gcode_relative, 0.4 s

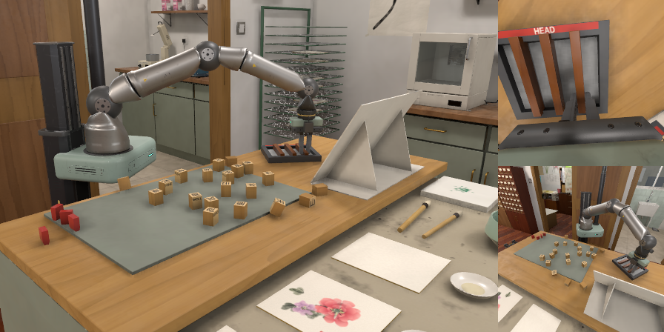R 698 220 34, 0 0 -100, 93 36 0, 14. Base. Camera 835 -1341 468, -21 93 -30, 98 22 1

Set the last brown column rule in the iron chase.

G91 G1 X-0.5 Y0.0 Z-0.1 A0.0 B0.0 C0.0 S28.9
